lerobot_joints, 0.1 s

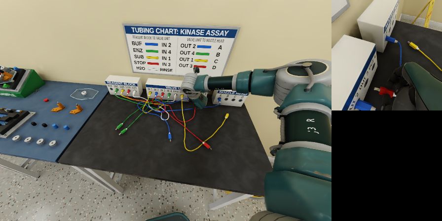R joints 104 44 -123 92 -109 79 -5, 617 -290 37, 51 9 -86, -35 -89 -31, 1, tips 16 35 106, 19 56 107, 7 45 63, -10 43 56, -22 42 50. Torso joints 655. Base. Head -12 46. Camera 133 -20 528, 68 -14 -72, -20 -98 0
{"j1.pos": 103.7, "j2.pos": 44.4, "j3.pos": -123.1, "j4.pos": 91.9, "j5.pos": -108.9, "j6.pos": 79.0, "j7.pos": -4.8, "grip.pos": 1, "thumb_x.pos": 16.3, "thumb_y.pos": 35.0, "thumb_z.pos": 105.8, "index_x.pos": 19.0, "index_y.pos": 56.1, "index_z.pos": 107.5, "middle_x.pos": 6.6, "middle_y.pos": 45.2, "middle_z.pos": 62.6, "ring_x.pos": -10.1, "ring_y.pos": 43.4, "ring_z.pos": 55.6, "little_x.pos": -22.1, "little_y.pos": 41.8, "little_z.pos": 50.2, "t1.pos": 655.4, "forward.pos": 0.0, "left.pos": 0.0, "turn_left.pos": 0.0, "pan.pos": -11.6, "tilt.pos": 46.1}

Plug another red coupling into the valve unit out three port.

{"j1.pos": 103.2, "j2.pos": 44.2, "j3.pos": -122.9, "j4.pos": 90.4, "j5.pos": -108.9, "j6.pos": 78.4, "j7.pos": -5.5, "grip.pos": 0, "thumb_x.pos": 19.3, "thumb_y.pos": 50.0, "thumb_z.pos": 97.8, "index_x.pos": 21.0, "index_y.pos": 42.1, "index_z.pos": 99.5, "middle_x.pos": 6.6, "middle_y.pos": 45.2, "middle_z.pos": 61.6, "ring_x.pos": -10.4, "ring_y.pos": 43.2, "ring_z.pos": 54.8, "little_x.pos": -21.4, "little_y.pos": 41.3, "little_z.pos": 50.6, "t1.pos": 655.4, "forward.pos": 0.0, "left.pos": 0.0, "turn_left.pos": 0.0, "pan.pos": -11.6, "tilt.pos": 46.1}
